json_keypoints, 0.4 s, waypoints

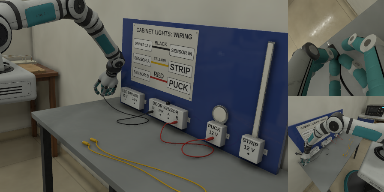R 699 384 856, 4 55 -84, -6 -83 -55, 6, tips 0 -10 144, 27 -9 147, 9 7 144, -8 8 145, -27 -9 147. Base. Camera -113 -912 1301, 62 73 -29, 77 -64 5
{"arm": {"points": [693.3, 317.9, 955.9, 699.5, 394.5, 862.8, 697.8, 372.6, 848.4], "thumb": [0.0, -10.4, 144.2], "index": [26.7, -8.9, 146.9], "middle": [9.1, 7.1, 144.0], "ring": [-8.4, 7.7, 144.8], "little": [-26.8, -8.9, 146.7]}, "base": [0.0, 0.0, 0.000]}

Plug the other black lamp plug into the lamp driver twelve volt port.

{"arm": {"points": [688.4, 317.2, 959.5, 694.8, 391.0, 864.6, 693.3, 374.3, 853.6], "thumb": [0.0, -10.2, 143.9], "index": [26.1, -8.5, 146.9], "middle": [4.8, 7.4, 142.8], "ring": [-3.7, 6.1, 142.7], "little": [-27.1, -9.1, 146.9]}}
